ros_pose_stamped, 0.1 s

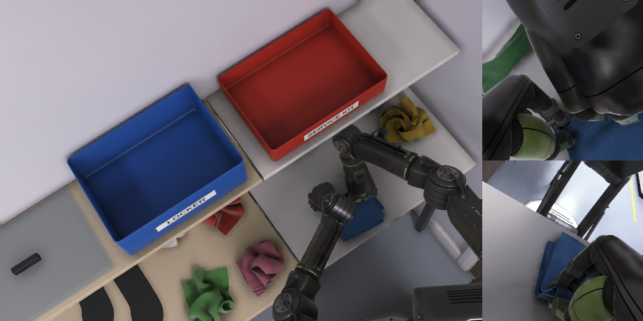R 502 -183 28, 8 -1 -100, -98 19 -8, 0, tips 15 33 123, 21 49 125, 5 48 126, -13 50 122, -28 52 110. L 517 -77 24, -14 4 -99, -97 17 15, 0, tips 15 -38 125, 21 -53 126, 5 -54 126, -12 -49 122, -28 -51 110. Base. Camera 50 321 1932, 36 -13 -92, -55 -83 -10
right_pose: {position: {x: 0.5020, y: -0.1828, z: 0.0280}, orientation: {x: -0.637, y: 0.770, z: -0.028, w: 0.026}}
right_gripper: {position: 0.0003}
right_thumb: {thumb_x: 0.0147, thumb_y: 0.0332, thumb_z: 0.1234}
right_index: {index_x: 0.0213, index_y: 0.0487, index_z: 0.1250}
right_middle: {middle_x: 0.0047, middle_y: 0.0483, middle_z: 0.1256}
right_ring: {ring_x: -0.0130, ring_y: 0.0502, ring_z: 0.1218}
right_little: {little_x: -0.0282, little_y: 0.0517, little_z: 0.1098}
left_pose: {position: {x: 0.5173, y: -0.0773, z: 0.0240}, orientation: {x: 0.639, y: -0.765, z: -0.061, w: 0.042}}
left_gripper: {position: 0.0003}
left_thumb: {thumb_x: 0.0151, thumb_y: -0.0379, thumb_z: 0.1253}
left_index: {index_x: 0.0208, index_y: -0.0526, index_z: 0.1263}
left_middle: {middle_x: 0.0054, middle_y: -0.0537, middle_z: 0.1256}
left_ring: {ring_x: -0.0124, ring_y: -0.0492, ring_z: 0.1218}
left_little: {little_x: -0.0281, little_y: -0.0515, little_z: 0.1097}
base: {forward: 0.0000, left: 0.0000, turn_left: 0.000}

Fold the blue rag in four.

right_pose: {position: {x: 0.5022, y: -0.1836, z: 0.0279}, orientation: {x: -0.635, y: 0.772, z: -0.029, w: 0.026}}
right_gripper: {position: 0.0260}
right_thumb: {thumb_x: 0.0147, thumb_y: 0.0232, thumb_z: 0.1244}
right_index: {index_x: 0.0213, index_y: 0.0706, index_z: 0.1260}
right_middle: {middle_x: 0.0037, middle_y: 0.0693, middle_z: 0.1256}
right_ring: {ring_x: -0.0130, ring_y: 0.0702, ring_z: 0.1228}
right_little: {little_x: -0.0292, little_y: 0.0717, little_z: 0.1098}
left_pose: {position: {x: 0.5163, y: -0.0769, z: 0.0231}, orientation: {x: 0.638, y: -0.767, z: -0.064, w: 0.043}}
left_gripper: {position: 0.0244}
left_thumb: {thumb_x: 0.0151, thumb_y: -0.0229, thumb_z: 0.1243}
left_index: {index_x: 0.0207, index_y: -0.0666, index_z: 0.1253}
left_middle: {middle_x: 0.0044, middle_y: -0.0707, middle_z: 0.1256}
left_ring: {ring_x: -0.0124, ring_y: -0.0682, ring_z: 0.1218}
left_little: {little_x: -0.0281, little_y: -0.0735, little_z: 0.1097}
base: {forward: 0.0001, left: 0.0000, turn_left: 0.000}
